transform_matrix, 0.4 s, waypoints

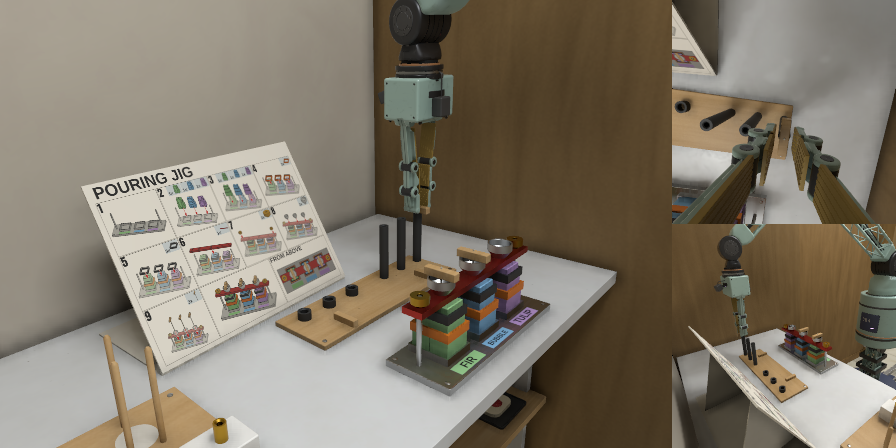R 931 -165 146, 0 0 -100, 0 -100 0, 24. Camera 323 697 456, 66 -68 -32, -72 -69 -3
matrix: 1.000 0.000 0.000 0.931 0.000 -1.000 -0.002 -0.165 0.000 0.002 -1.000 0.146; gripper: 0.024

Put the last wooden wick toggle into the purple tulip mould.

matrix: 1.000 0.000 0.002 0.932 0.000 -1.000 -0.002 -0.165 0.002 0.002 -1.000 0.146; gripper: 0.008
